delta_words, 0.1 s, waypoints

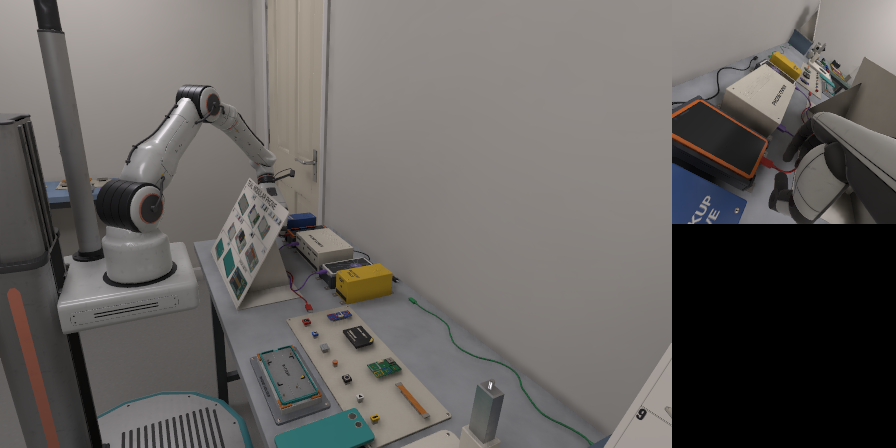R -198 545 1391, 0 100 2, 38 2 -92, 9, tips 25 44 155, 25 89 157, 9 61 102, -14 57 94, -31 56 82. Base. Camera 590, 1 33 94, 100 -4 0

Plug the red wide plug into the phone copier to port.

R left 17 up 13 near 9 tipnear 1 ccw 1 tipright 1 close 1t500500500i500500500m500500503r500500500l500500500 B500500500
